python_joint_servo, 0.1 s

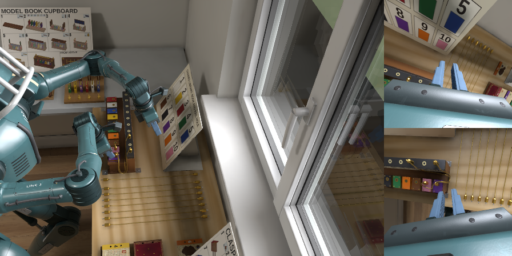R joints 101 -1 -96 104 -103 73 -98, 366 141 150, 31 24 -92, 46 -88 -7, 17. L joints 88 46 -73 102 74 -93 -104, 530 212 212, 35 1 -93, 36 -92 13, 16. Torso joints 295. Base. Camera 576 -943 1349, 5 72 -69, 100 1 8
right.servo_j([1.755, -0.025, -1.683, 1.814, -1.802, 1.270, -1.703])
right.gripper.move(0.017)
left.servo_j([1.533, 0.806, -1.279, 1.784, 1.297, -1.631, -1.820])
left.gripper.move(0.016)
torso.move(0.295)
base.move(0.000, 0.000, 0.000)

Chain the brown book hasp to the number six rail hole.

right.servo_j([1.712, 0.078, -1.620, 1.656, -1.480, 1.400, -1.965])
left.servo_j([1.541, 0.771, -1.325, 1.811, 1.127, -1.568, -1.867])
